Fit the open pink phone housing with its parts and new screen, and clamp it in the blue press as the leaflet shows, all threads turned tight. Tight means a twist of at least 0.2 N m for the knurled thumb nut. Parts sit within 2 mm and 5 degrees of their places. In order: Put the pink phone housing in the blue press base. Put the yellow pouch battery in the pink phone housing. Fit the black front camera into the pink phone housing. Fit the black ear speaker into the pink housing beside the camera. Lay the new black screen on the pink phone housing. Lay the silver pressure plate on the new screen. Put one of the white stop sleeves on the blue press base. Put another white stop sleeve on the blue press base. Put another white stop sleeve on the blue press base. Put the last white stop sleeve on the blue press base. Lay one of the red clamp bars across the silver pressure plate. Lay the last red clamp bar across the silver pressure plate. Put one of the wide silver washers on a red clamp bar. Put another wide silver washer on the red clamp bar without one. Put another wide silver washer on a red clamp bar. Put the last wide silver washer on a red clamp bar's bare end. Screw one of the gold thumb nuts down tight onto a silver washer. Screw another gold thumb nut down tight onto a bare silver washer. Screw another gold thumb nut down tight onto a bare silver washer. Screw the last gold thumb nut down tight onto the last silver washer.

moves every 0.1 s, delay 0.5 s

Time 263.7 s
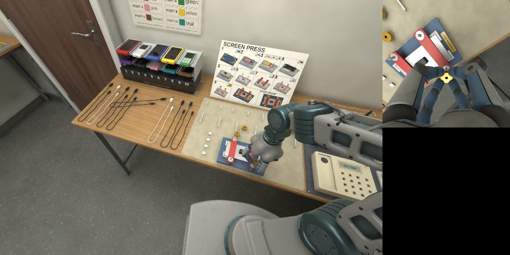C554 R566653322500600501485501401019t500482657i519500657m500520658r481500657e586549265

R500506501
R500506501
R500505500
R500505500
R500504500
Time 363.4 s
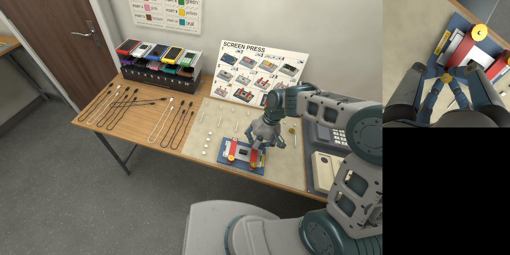C554 R575661347500600500421500562020t500481656i519500658m500519658r481500657e584556288

R501499501500562500500
R501499501500562500500e500502498
R501499501500562500500
R501499500501562500500
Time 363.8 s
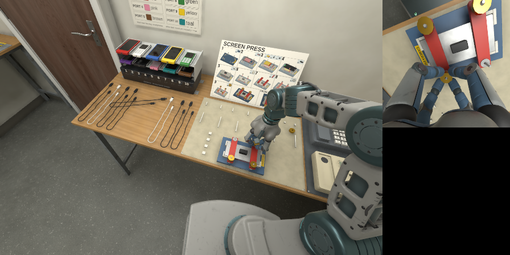C554 R574660348500600500498500600020t500481656i519500658m500519658r481500657e584556288

R501499500500562500500
R501499500500562500500
R501499500500561500500e500503498
R501499500500561500500
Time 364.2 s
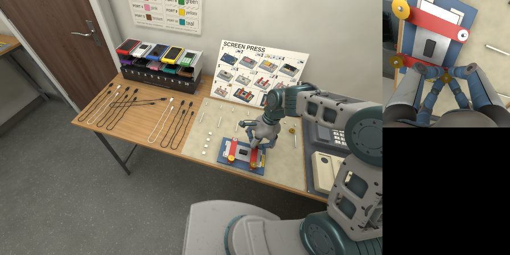C554 R574661347500600499577500564020t500481656i519500657m500519658r481500657e584557287

R501499500501562500500
R501499500500561500500t500511494i479501488m501478488r519501489
R500498500500546500500t500505498i490500496m500490496r509500496
R500499500500525500500t500499500i501500500m500501500r499500500
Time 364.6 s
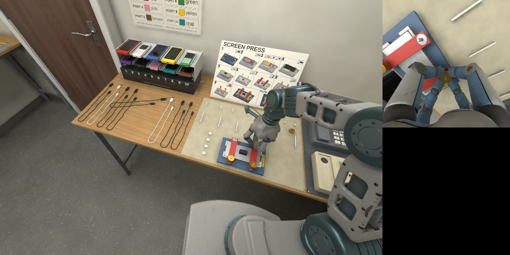C554 R574661347500600500598500481020t500481656i519500657m500519658r481500657e584557287

R500499500500510500500t500497500i503500500m500503500r498500500
R500499500t500496500i505500500m500504500r496500500
Rt500490500i511500499m500510499r491500499
Rt500492501i509500500
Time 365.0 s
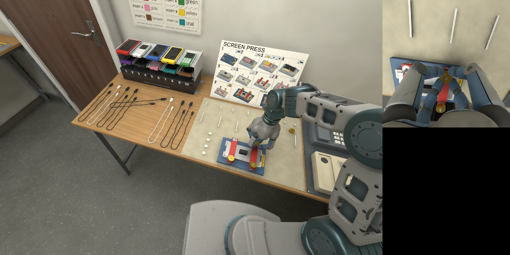C554 R575661348500600500549500413020t500481656i519500657m500519658r480500657e584558287

Rm500506500r494500500
R500500500500497500500i502500500m500502500
R500500500500477500500r500500501
R500500500500454500500
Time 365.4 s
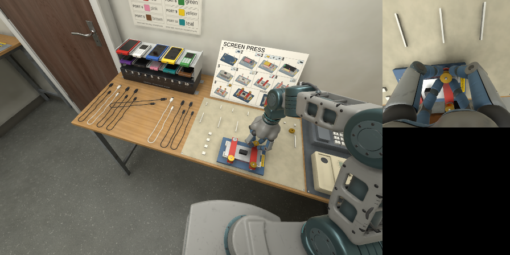C554 R575661348500600500536500407027t500477657i522500658m500523658r477500657e584558287

R500500500500441500500e500500498
R500500500500438500500
R500500499500438500500
R500500500500438500500
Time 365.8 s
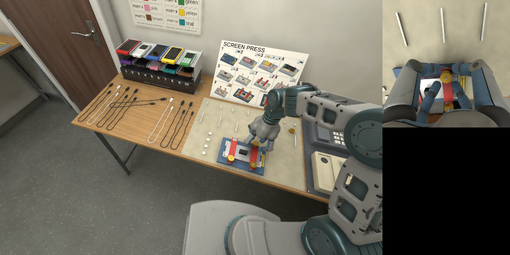C554 R575660348500600500540500409042t500470657i530500658m500530658r470500657e584557287

R500500500500438500500
R500500500500438500500
R500500500500438500500e500501498
R500500500500438500500
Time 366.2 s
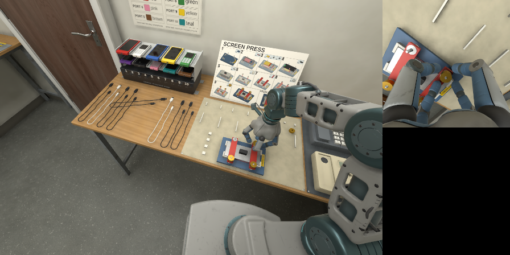C554 R574660348500600500595500469042t500470657i530500657m500530658r470500658e583557287

R500500500500438500500
R500500501500438500500
R500500500499438500500
R500500499500438499500
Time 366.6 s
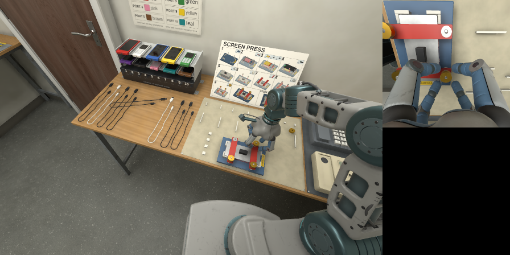C554 R575660348500600500584500555042t500470657i530500657m500530658r470500658e584556287

R500500500500438499500e499500499
R500500500500438500500
R500500500500438500500
R500500501500438500500
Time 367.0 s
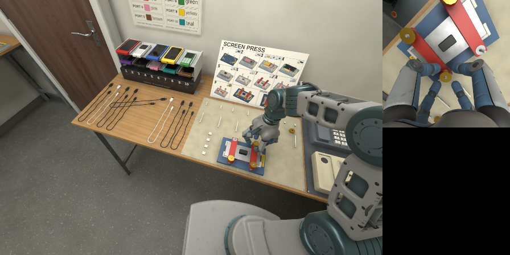C554 R575660348500600500510500600042t500470657i530500657m500530658r470500658e584556287

R500500500500438499500
R500500499500438499500e499501498
R500500500500438500500
R500499500500438500500
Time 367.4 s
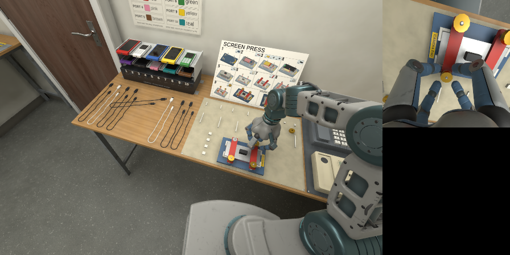C554 R575660348500600500428500569042t500470657i530500657m500530658r470500658e584556288

R500500500500438500500
R500500500500438500500t500505500i495500500m500495500r506500500
R500500500500438500500m500494500
R500500500500441500500t500505500i495500500r506500500
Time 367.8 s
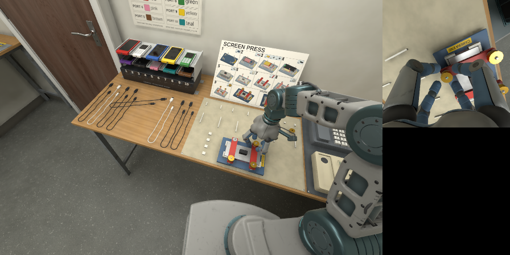C554 R575660348500600500401500487042t500470657i530500657m500530658r470500658e584556288

R499500500500460500500t500505500i495500500m500494500r506500500
Rt500505500i495500500m500494500r506500500
R500500500501497500500t500505500i495500500m500494500r506500500
Rt500505500i495500500m500499499r501500499
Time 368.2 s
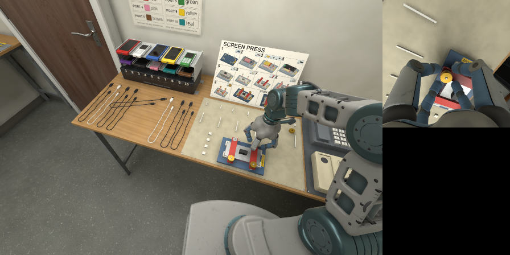C554 R575660348500600500448500414037t500473658i528500657m500528658r473500658e584556288

R501500500t500503498i495500498m500494497r506500497
Rt500508495i487500493m500485492r515500492
R500500500499511500500t500510494i484500491m500481491r519500490e500503498
R500500500500535500500i485500492r518500491
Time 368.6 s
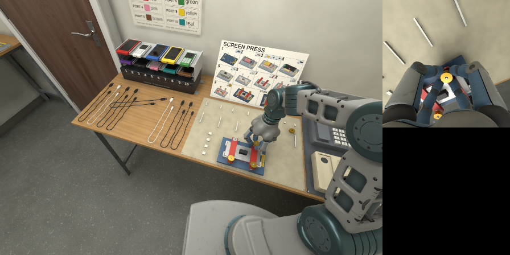C554 R574660348500600500493500400025t500479658i523500658m500522658r479500658e584555289

R500499500500554500500t500510495i485500492r518500491
R500499500500561500500t500511495i482500491m500480490r520500490
R500499500500561500500t500513493i480500489m500478488r522500488
R500499500500561500500i479500489m500477488r523500488
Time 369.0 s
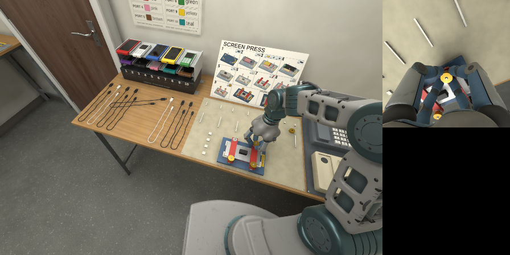C554 R575660348500600500491500400023t500480657i521500657m500521657r480500658e584555288

R500499500500562500500e499504499
R500499500500562500500
R500499500500562500500
R500499500500561500500
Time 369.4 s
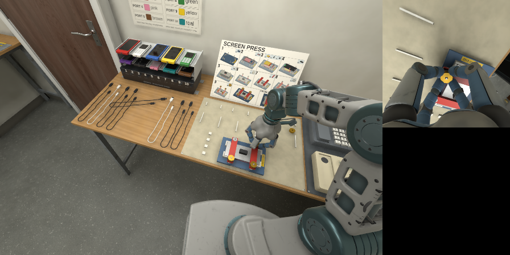C554 R575660348500600500426500433021t500481657i520500657m500520657r480500657e584555288

R500499500500561500500
R500499500500562500500
R500499501500562500500
R500499501500562500500e500503498
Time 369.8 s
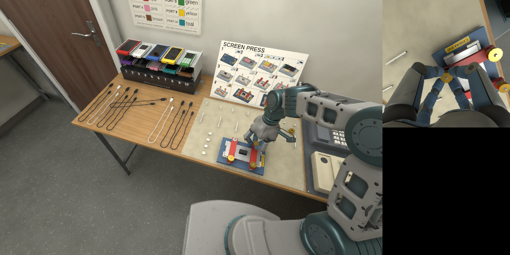C554 R575661348500600500401500515021t500481656i520500657m500520657r481500657e584557288

R500499501500561500500
R500498501500561501500
R500499501500562501500
R500498501501562500500
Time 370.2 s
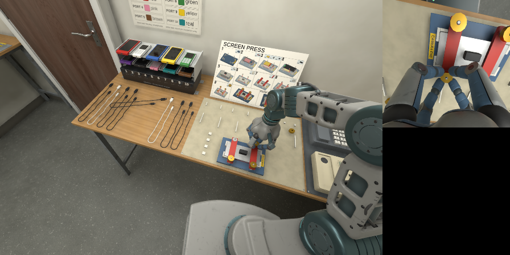C554 R575661347500600500450500586021t500481656i520500657m500520657r481500657e584556288

R500498501501562500500
R500499501500561500500e500502498
R500498501500561500500
R500498501501562500500
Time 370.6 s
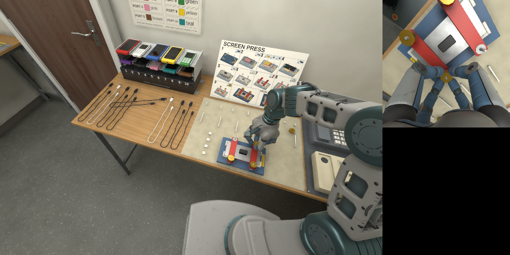C554 R575661347500600499535501594020t500480656i520500657m500519657r481500657e584557288

R500499501501562500500
R501498501500562500500
R501498501500562500500e500503498
R501498501501562500500
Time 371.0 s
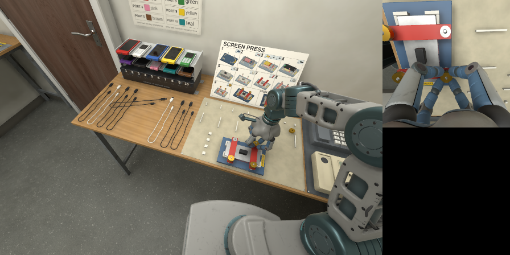C554 R574661347500600499595500532020t500480656i520500657m500519657r481500657e584557287

R501498500501552500500t500507497i488500494m500488494r513500494
R501498501500531500500t500501500i499500500m500499500r501500500
R501498501500513500500t500498500i502500500m500502500r498500500
Rt500496500i504500500m500503500r496500500
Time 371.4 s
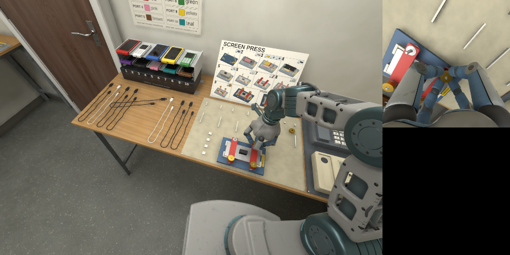C554 R575661347500600499584500446020t500481656i520500657m500520657r481500657e584557287

Rt500491500i509500500m500508499r491500499
Rm500509499r491500498
Rm500507499r494500499
R499500499500497500500m500503500
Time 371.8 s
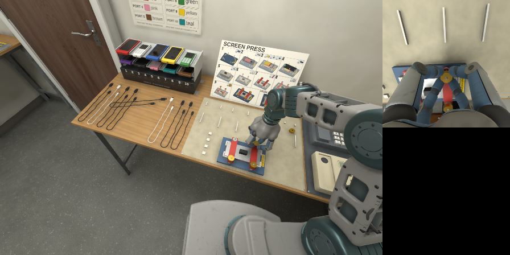C554 R575660348500600500538500408023t500480657i521500657m500521658r479500658e584558287

R499500499500478500500
R500500500500454500500t500499501
R500500500500441500500
R500501500500438500500
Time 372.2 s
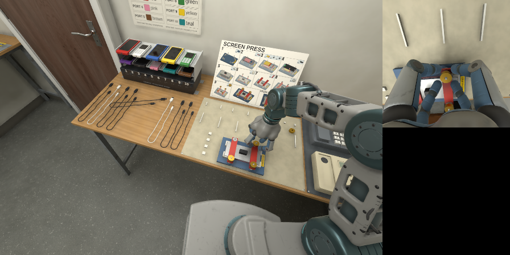C554 R575660348500600500537500407039t500471657i528500657m500529657r471500657e584558287

R500500500500438500500
R500500500500438500500e499503499
R500500500500438500500
R500500499500438500500
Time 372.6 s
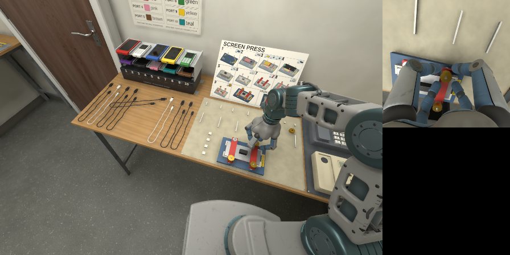C554 R575660348500600500572500431042t500470657i530500657m500531657r470500657e584557287

R500500501500438500500
R500500501500438500500
R500500499500438500500
R500500500500438500500
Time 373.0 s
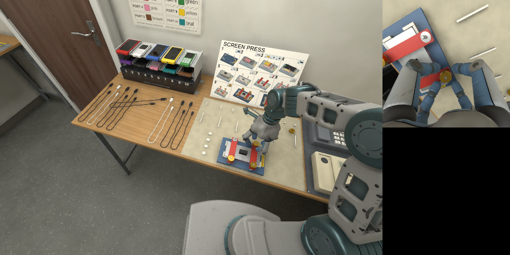C554 R575661348500600500599500513042t500470658i530500657m500531657r470500657e584558287

R500500500500438500500e500502499
R500500500500438499500
R500500499500438499500
R500500501500438500500
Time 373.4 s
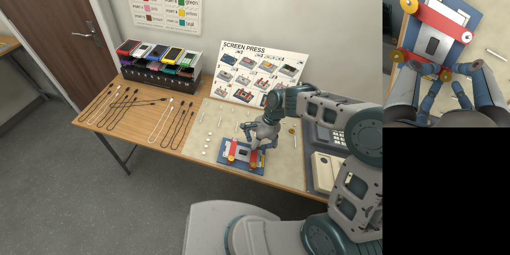C554 R575661348500600500551500586042t500470658i530500657m500531657r470500657e584557288

R500500500500438500500
R500499500500438500500
R500500500500438499500
R500500500500438499500
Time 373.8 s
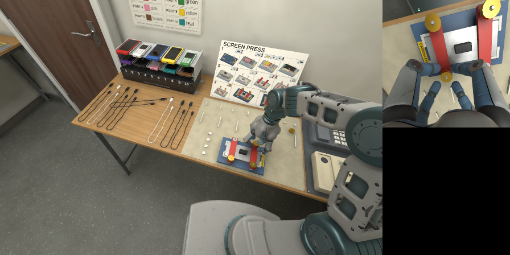C554 R575660348500600500465500594042t500470658i530500657m500531657r470500657e584557287

R500500500500438500500e500501498
R500500500500438500500
R500500500500438500500
R499500500500438500500t500506499i496500500m500496500r503500500
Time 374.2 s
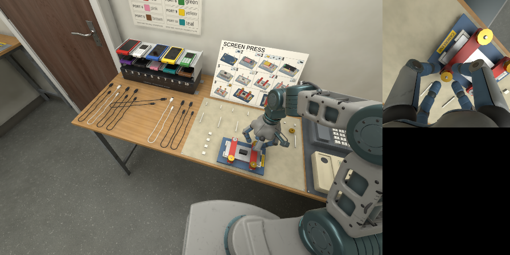C554 R575660348500600500405500531042t500470658i530500657m500531657r470500657e584556288

R500500500500438500500i495500500
R501500500500441500500t500505500m500496500r504500500
R500500500500460500500t500504500i495500500m500496500r504500500
Rt500504500i495500500m500496500
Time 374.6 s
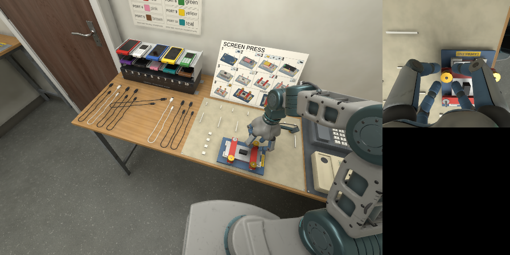C554 R575660348500600500417500445042t500470658i530500657m500531657r470500657e584556288

R500499500501497500500t500505500i495500500m500496500r504500500
Rt500504500i495500500m500496500r504500500
R500500500t500505500i495500500m500496500
R500500499500511500500t500499500i499500500m500501500r504500501
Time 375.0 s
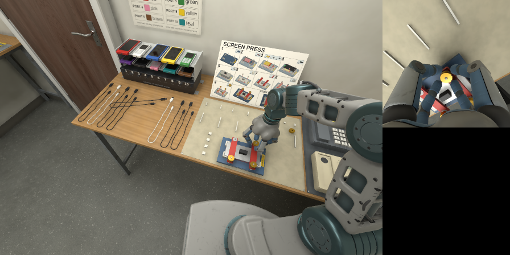C554 R575661348500600499486499401033t500475657i525500657m500527657r473500657e584555289

R500500499500533500500t500503499i496500498m500496499r503500499e499504500
R500501500499550500500t500509495i487500493m500488494r511500494
R500500500500557500500t500514493i479500489m500479490r518500490
R500500500500558500500t500515492i477500487m500478488r521500488
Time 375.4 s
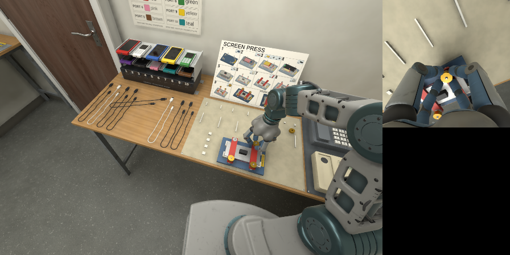C554 R575660348500600500493500400025t500480658i521500658m500523657r477500657e584555288

R499499500500558500500
R499499500500558500500
R499499501500558500500r519500490e500502497
R499499501500557500500
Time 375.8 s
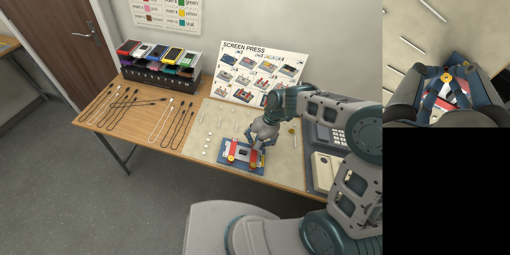C554 R575661348500600500446500416022t500481657i519500657m500521657r479500657e584556288

R500499501500557500500
R500499501500558500500
R500499501501558500500
R500499501501558500500
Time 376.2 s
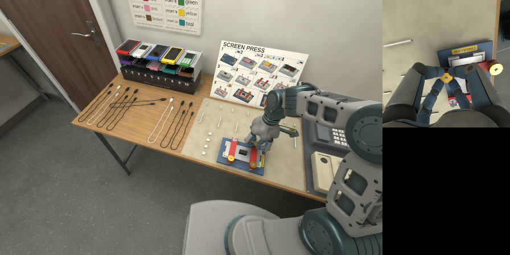C554 R575661347500600500401500484020t500482657i519500657m500521657r480500656e584556288

R500499502500558500500e500502498
R500499502500558500500
R501499502501558500500
R501499502501558500500
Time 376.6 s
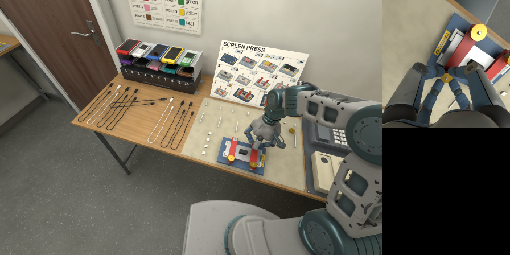C554 R575660347500600500422500562020t500482657i519500657m500521657r480500656e584556288

R501499501501558500500
R501499501500558500500
R502499501500558500500e500504498
R502499501500558500500
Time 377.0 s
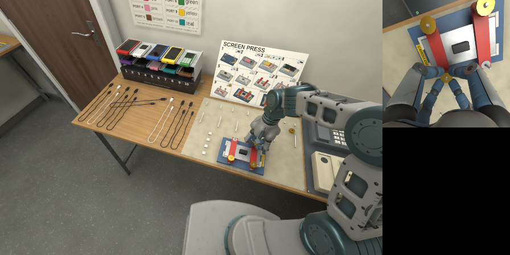C554 R574661347501600500493500600020t500481657i519500657m500520656r480500656e583557288

R502499501501559500500
R502499501501559500500
R502499500501559500500
R502499500500559500500
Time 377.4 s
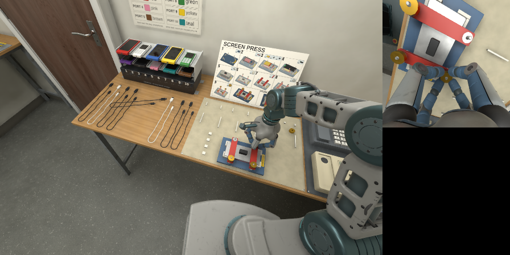C554 R574661347500600499569500572021t500481657i519500657m500521656r480500656e583556288

R502499499500559500500
R501499499500550500500i479499489r521499489
R501499499500530500500
R501499499500514500500
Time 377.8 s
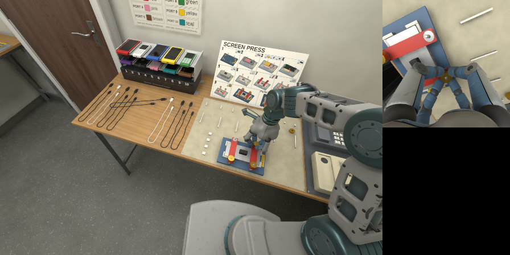C554 R574661348500600500600500497021t500481657i519500657m500521657r479500656e583557287

hold
hold
Rt500511495i483499491m500484492r516499492
Rt500504498i493500497m500494497r506500497
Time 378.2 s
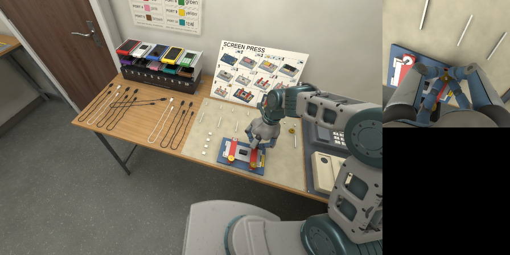C554 R574661348500600500572500431020t500482656i518500657m500520656r479500656e584557287

Rt500499500i501500500m500501500r499500500
Rt500497500i503500500m500503500r497500500
Rt500496500i505500500m500505500r495500500
Rt500494500i507500500m500507500r494500500
Rt500493500m500504501r496500501
Rt500496500
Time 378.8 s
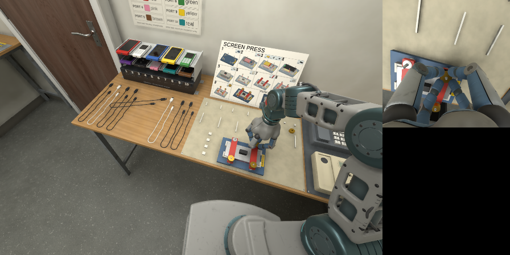C554 R575661348500600500568500427021t500481657i518500657m500520656r479500656e584557287

hold
R499494500
R499487500
R500489500
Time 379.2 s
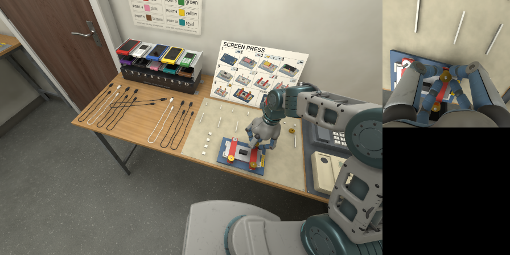C554 R575661348500600500567500426030t500476657i523500657m500525657r474500657e584557287

hold
R500500501
hold
hold
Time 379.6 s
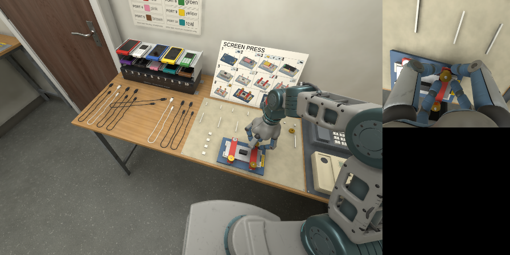C554 R575660347500600500567500426036t500472657i527500657m500527657r472500658e584557286

R507496503500496500500
R516493507500490500500t500496501i504500500m500504500r496500500e505504500
R527493512500478500500
R536494516499467500500t500497500
